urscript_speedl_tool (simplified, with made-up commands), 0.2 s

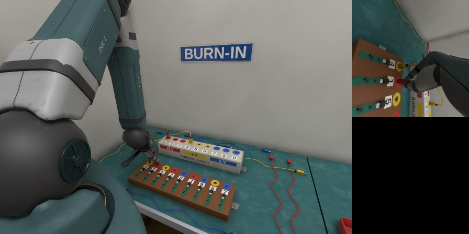R -110 444 599, 41 89 19, -41 -1 91, 0, tips 14 40 124, 16 55 126, 6 45 63. Base. Camera 508, -2 39 92, 100 6 0

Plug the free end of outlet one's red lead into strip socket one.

speedl(in_tool([-0.006, 0.002, -0.013, 0.00, 0.00, 0.00]), a=5)
rq_move(255)
set_thumb([-0.007, -0.062, 0.019])
set_index([-0.010, 0.064, 0.022])
set_middle([0.000, -0.005, 0.016])
set_base([0.000, 0.000, 0.00])
